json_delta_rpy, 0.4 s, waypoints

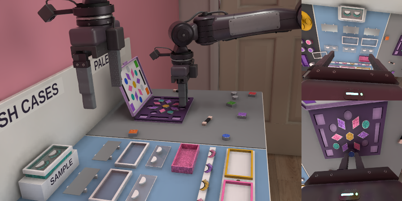R 407 -213 36, 0 0 -100, 0 -100 0, 20. L 469 201 208, 0 0 -100, 0 -100 0, 110. Base. Camera 212 715 391, 29 -89 -35, -96 -29 -7

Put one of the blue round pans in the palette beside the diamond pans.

{"right": {"position": {"x": -0.3, "y": 0.2, "z": -3.9}, "rotation": {"roll": 0.0, "pitch": -0.1, "yaw": -0.2}, "grip": 0.13}, "left": {"position": {"x": 0.1, "y": 0.0, "z": 0.0}}, "base": {"forward": -0.2, "left": -0.4, "turn_left": 0.0}}
